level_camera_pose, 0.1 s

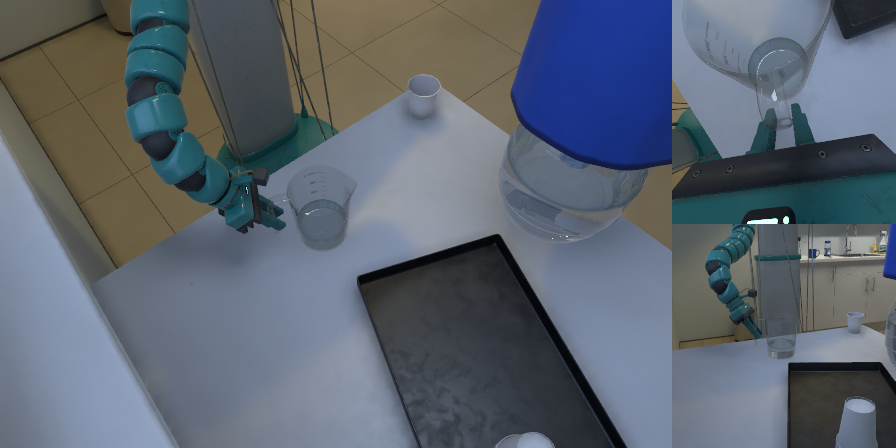R -152 796 546, 55 83 11, 20 0 -98, 22. Camera 1584, -4 83 55, 100 5 0
R462699387555583511520500402022

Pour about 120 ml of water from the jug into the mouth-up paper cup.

R462693386556582512520500402000
